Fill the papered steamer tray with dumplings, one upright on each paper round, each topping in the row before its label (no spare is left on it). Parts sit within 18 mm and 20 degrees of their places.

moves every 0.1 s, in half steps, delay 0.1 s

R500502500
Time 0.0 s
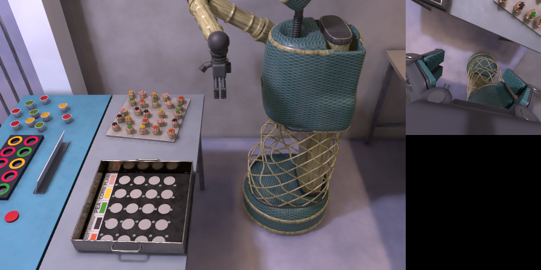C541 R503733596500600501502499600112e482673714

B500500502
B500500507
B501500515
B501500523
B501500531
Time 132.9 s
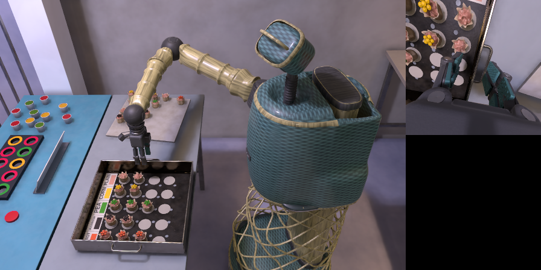C541 R414788562500600499516501599055e454719675

R484502605501508498500e563516572
R484502608501508498500e567516570
R484500608502510501500e568518566
R484500608502510501500e567520560
R485500607503510500500e567520557
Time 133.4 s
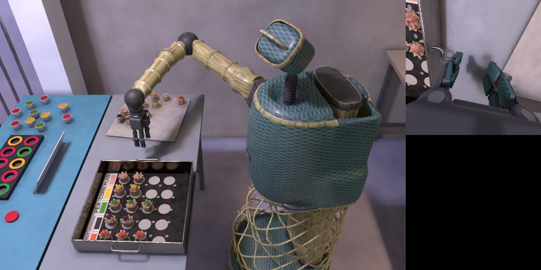C541 R411787588500600499523501597055e473724694

R485502607501508498500
R484502605500508500500
R483502607502510501500
R485500607502510501500
R485500607502508501500
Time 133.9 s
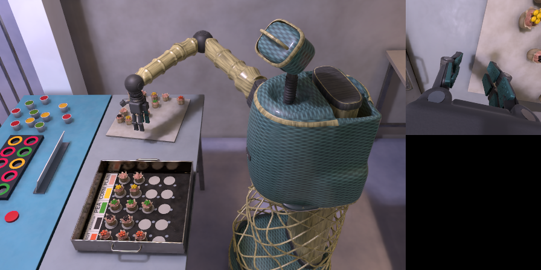C541 R406788621500600499532501595055e490730707

R485502607502506501500
R484502605503506500500
R484500605503508500500
R484500608
R484500608502506501500
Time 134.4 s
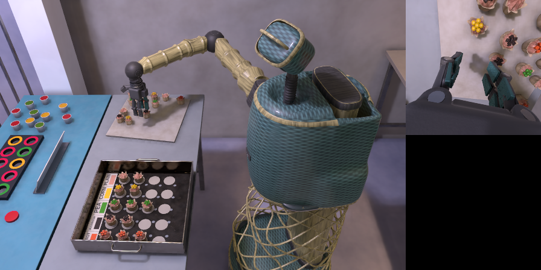C541 R402788647500600500538500593055e504734713

R485502607
R484506605500504500500
R484512605
R486520590
R491528562
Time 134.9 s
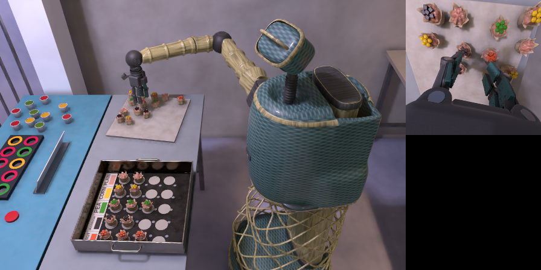C541 R398789676500600499540501591055e512737716

R496526533
R498512512
hold
hold
hold
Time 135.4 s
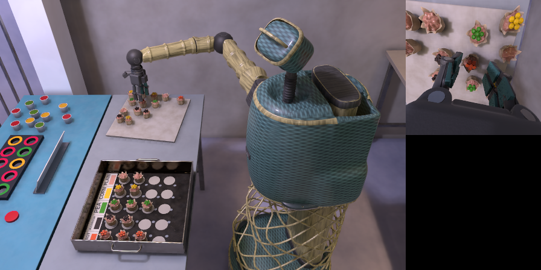C541 R397794683500600499540501591055e513738717

hold
R502496491
R502496491
R503496490
R502496491
